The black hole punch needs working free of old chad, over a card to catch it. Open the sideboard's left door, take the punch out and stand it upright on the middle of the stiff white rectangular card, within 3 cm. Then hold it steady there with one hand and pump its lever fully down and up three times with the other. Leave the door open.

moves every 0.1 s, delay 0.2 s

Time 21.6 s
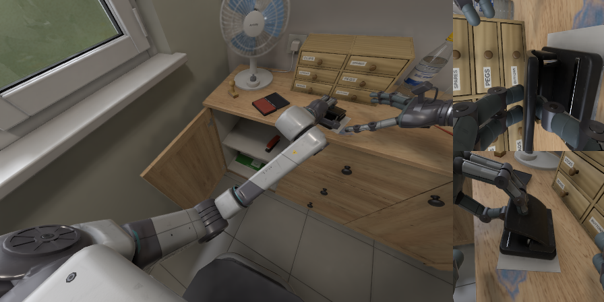C554 R600594341450551570572479566126t500425646i512574647m488574647e635540208 L580600358573535558473594479003t500510645i512490646m488490646e469622272

R495505506499502502500t500505500i500495500m500495500 L499499499t500494498i500506498m500506498
R493510510498502503500 Lt500501500i500499500m500499500
R492512513497503503500t500504500i500496500m500496500 Lt500501500i500499500m500499500
R491515514497504504500t500504500i500496500m500496500 L499499500t500501500i500499500m500499500
R491515514497504504500i500496500m500496500 Lt500502499i500498499m500498499
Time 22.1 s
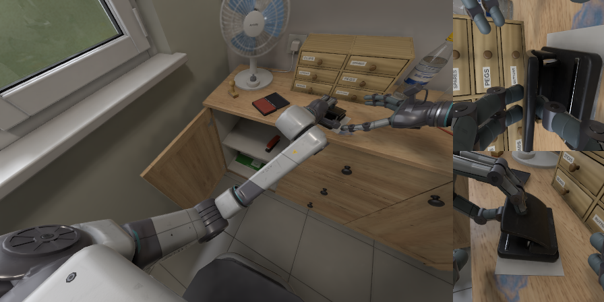C554 R597599346451551570575485564119t500431646i512567647m488567647e634542212 L580600358573536558472593478007t500512645i512487646m488488647e469622272

R492515513497503504500t500503500 Lt500506500i500495500m500495500
R492513512498502503500t500505502i500496501m500496501 Lt500513500i500487500m500488500
R492512510t500500499i500500499m500500499 Li500489500
R492510507500501500500t500503501i500497501m500497501e494505514 Li500493500m500493500
R493508505t500510501i500492501m500492501e495502512 Li500498500
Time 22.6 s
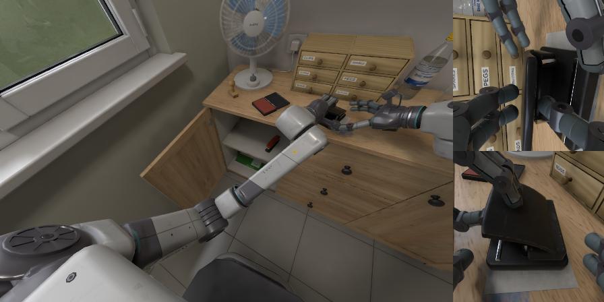C554 R594606352450551570578491562110t500436647i512563647m488563647e632546220 L580600358573536558472593478027t500522645i512478646m488478646e469622272

R495504504t500499499i500501499m500501499e495501511
R498502502i500503499m500503499
hold
hold
Rt500499500
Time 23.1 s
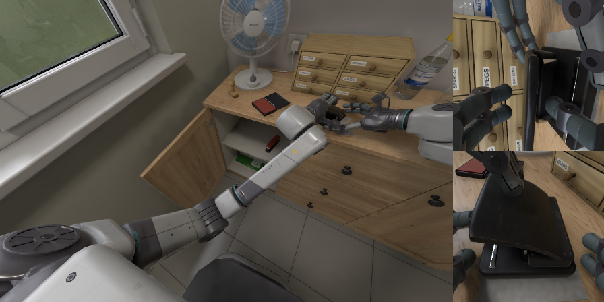C554 R592610354451551570578491561110t500436645i512563647m488563647e631547223 L580600358573536558472593478032t500525645i512476646m488476646e469622272

Ri500501500m500501500
hold
L499498499
hold
L499498498
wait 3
Rt500506500i500495500m500495500 L498497499497500503500
Rt500512500i500489500m500489500 L496495498494500507500
